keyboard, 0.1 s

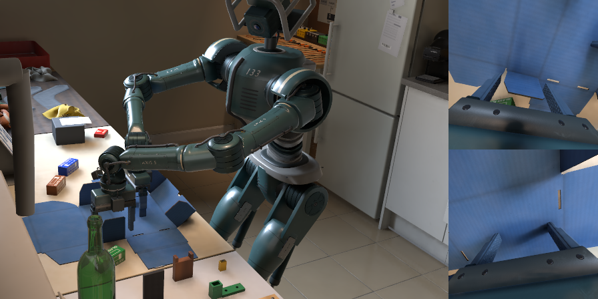R -219 827 1519, 0 100 0, -47 0 88, 96. L -254 799 1323, -1 100 0, 88 1 48, 88. Base. Camera 1602, 2 38 92, 100 -6 0

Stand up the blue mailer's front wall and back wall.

L> d4 r4 w2
